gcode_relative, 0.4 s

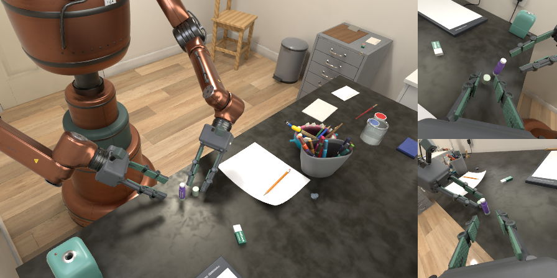R 655 -97 61, 54 63 -56, 76 -65 0, 50. L 703 15 39, 28 -72 -63, -93 -37 0, 38. Camera 1145 -412 786, -51 53 -67, 67 74 7

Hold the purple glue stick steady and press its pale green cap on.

T1 G91 G1 X0.0 Y-0.1 Z0.0
T2 G91 G1 X1.2 Y-3.9 Z-2.8 A0.0 B0.0 C0.0 S37.8
